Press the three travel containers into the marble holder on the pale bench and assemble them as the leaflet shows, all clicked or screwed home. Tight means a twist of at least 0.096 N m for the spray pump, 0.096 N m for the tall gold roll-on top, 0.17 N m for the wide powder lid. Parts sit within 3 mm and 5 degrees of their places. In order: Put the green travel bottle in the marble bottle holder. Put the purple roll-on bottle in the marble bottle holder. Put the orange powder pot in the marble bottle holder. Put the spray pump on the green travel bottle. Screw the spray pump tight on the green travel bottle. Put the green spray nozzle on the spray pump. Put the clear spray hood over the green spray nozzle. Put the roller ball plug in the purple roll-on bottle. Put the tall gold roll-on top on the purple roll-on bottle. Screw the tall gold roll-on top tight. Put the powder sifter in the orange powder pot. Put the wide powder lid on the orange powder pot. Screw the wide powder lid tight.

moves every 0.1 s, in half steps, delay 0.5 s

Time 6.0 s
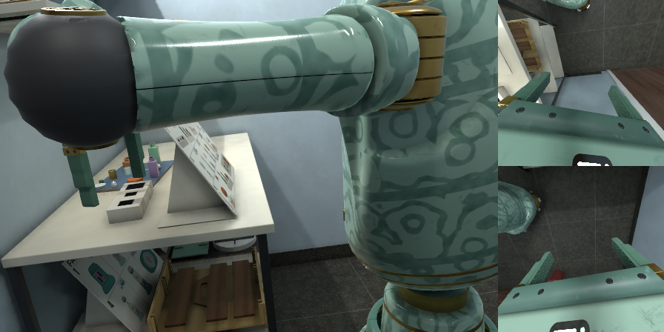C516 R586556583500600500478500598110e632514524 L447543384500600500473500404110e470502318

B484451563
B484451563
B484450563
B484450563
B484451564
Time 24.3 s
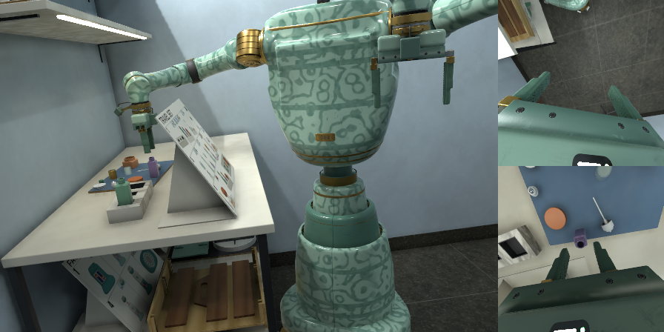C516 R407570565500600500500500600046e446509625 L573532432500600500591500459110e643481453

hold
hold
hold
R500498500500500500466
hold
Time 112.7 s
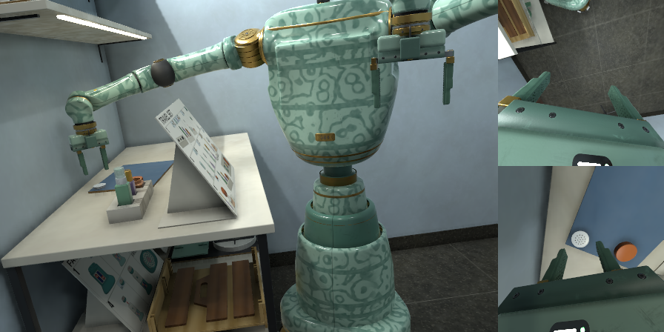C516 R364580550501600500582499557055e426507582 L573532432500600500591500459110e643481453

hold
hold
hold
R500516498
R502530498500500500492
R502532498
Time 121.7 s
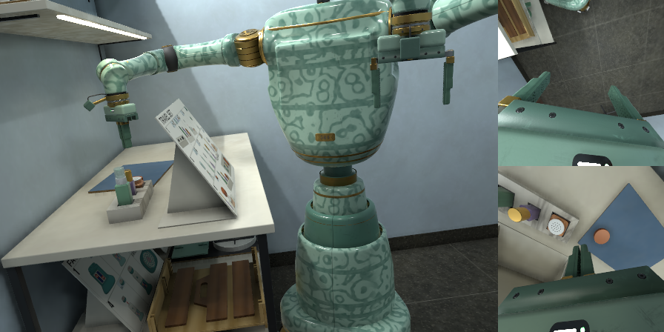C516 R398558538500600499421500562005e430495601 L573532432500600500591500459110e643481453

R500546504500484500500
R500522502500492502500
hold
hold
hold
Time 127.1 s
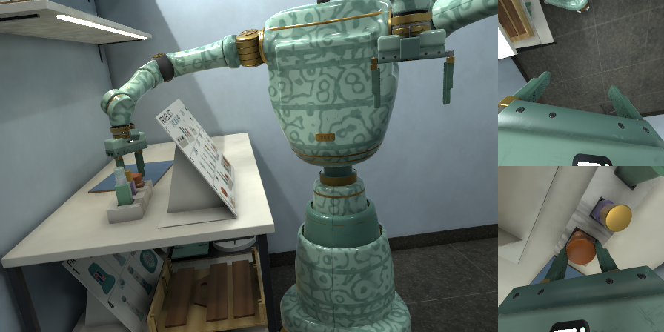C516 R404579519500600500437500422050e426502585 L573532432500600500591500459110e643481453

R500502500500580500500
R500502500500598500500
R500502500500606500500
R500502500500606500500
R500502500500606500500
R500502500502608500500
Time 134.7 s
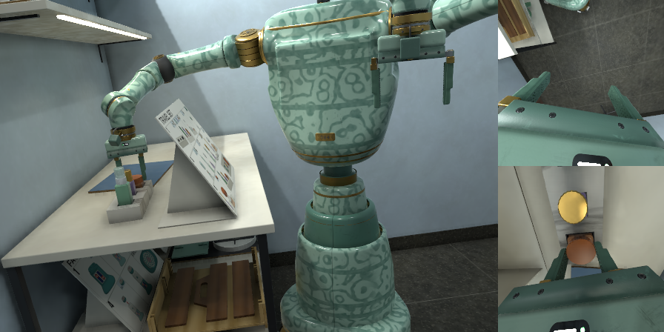C516 R405580519501600500401501485050e426503585 L573532432500600500591500459110e643481453

R500500500502604502500
R500500500502604502500
R500500500502602500500e499500494
R500500500502604500500
R500500500502604500500
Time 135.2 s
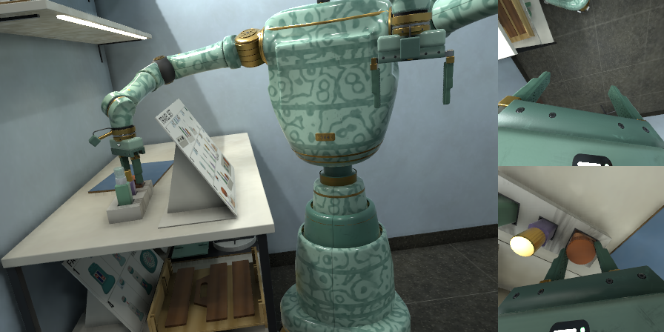C516 R405581519501600499433501574050e426504585 L573532432500600500591500459110e643481453

R500500500502604500500
R500500500502602500500
R500500500502602500500
R500500500502600498500
R500500500502588498500
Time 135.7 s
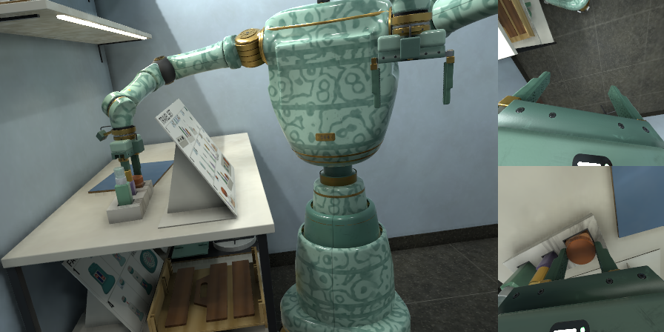C516 R405581519500600499524501597050e426504585 L573532432500600500591500459110e643481453

R500500500500572498500
R500500500500554498500
R500500500500538498500
R500500500500522500500
hold
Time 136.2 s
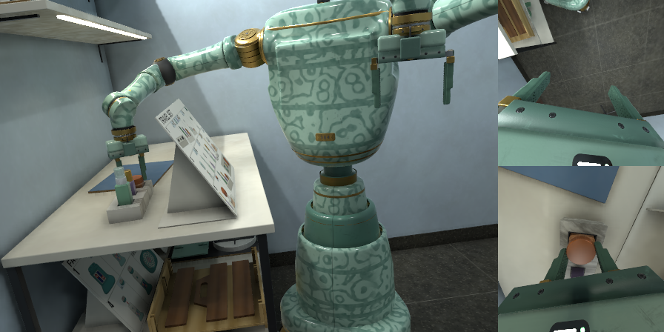C516 R405581519500600499593501536050e427506585 L573532432500600500591500459110e643481453

hold
R500500500500502498515
R500498500
hold
R500498502500500500500
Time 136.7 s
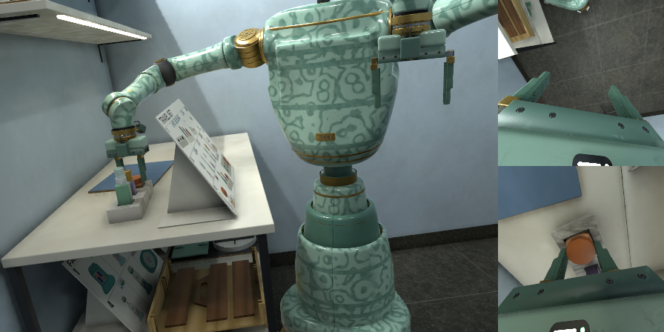C516 R405581519499600500600501492050e427506585 L573532432500600500591500459110e643481453

hold
hold
hold
R500482500
R500460500498500500500
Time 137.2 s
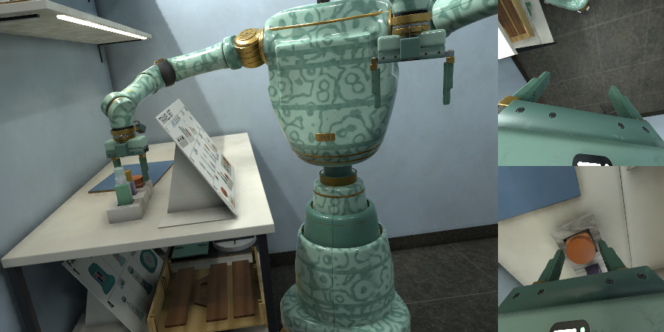C516 R404581519500600500600500491065e427506585 L573532432500600500591500459110e643481453

R498440500492500501500
R494430500484500503500
R488422499474500502500
R486422501468500501500
R486428501470500502500
R486436501474500502500
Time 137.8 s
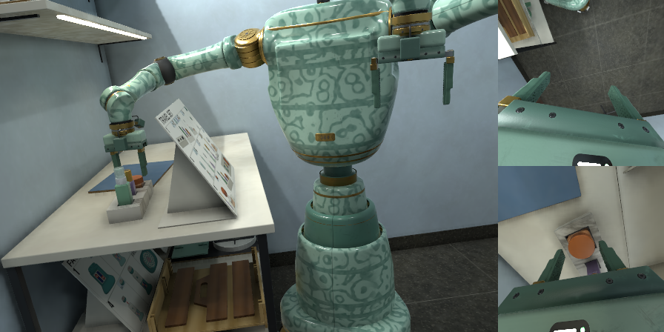C516 R404575519500600499600500491065e427505586 L573532432500600500591500459110e643481453

R490452499480500502500
R494468500486500501540
R498484500492500499540
R498494500498500500540
R500500502500500500500
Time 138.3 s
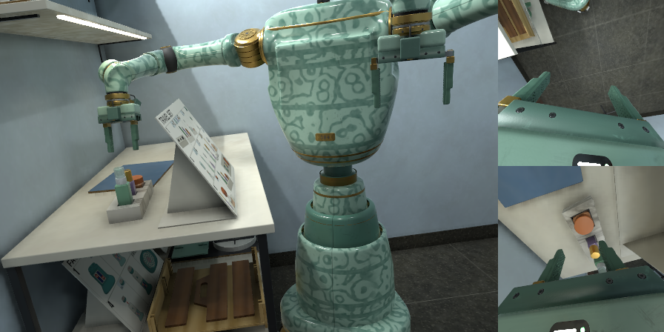C516 R400553518497596472600500491065e430494601 L573532432500600500591500459110e643481453

hold
hold
hold
hold
hold
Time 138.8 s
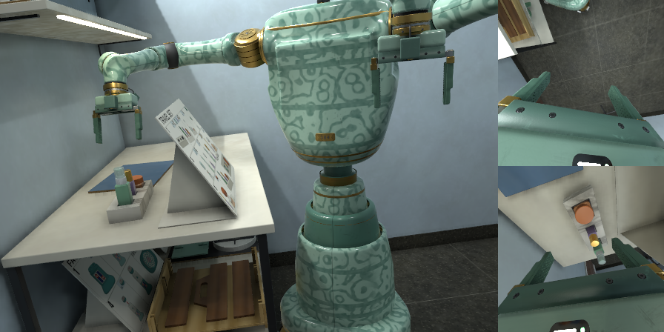C516 R399549518497594466600500491110e431493603 L573532432500600500591500459110e643481453

hold
hold
hold
hold
hold
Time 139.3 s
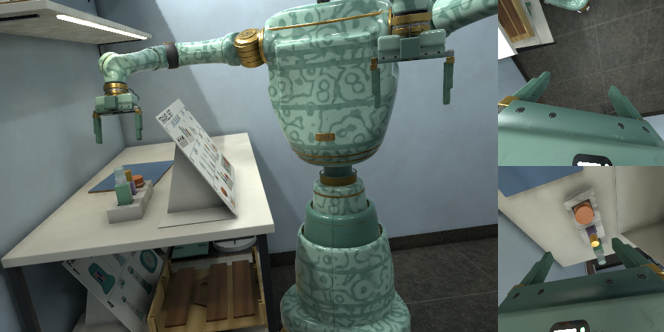C516 R399549518497594466600500491110e431492604 L573532432500600500591500459110e643481453

hold
hold
hold
hold
hold
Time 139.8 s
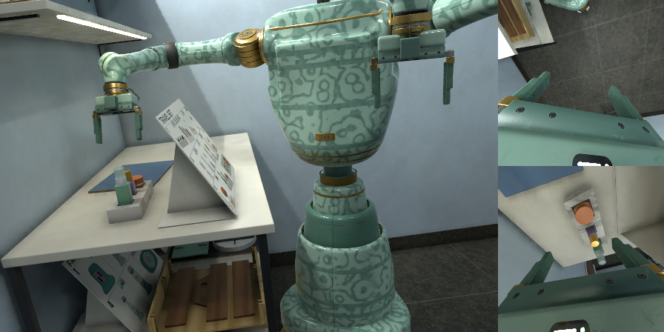C516 R399549519497594466600500491110e431492604 L573532432500600500591500459110e643481453

done
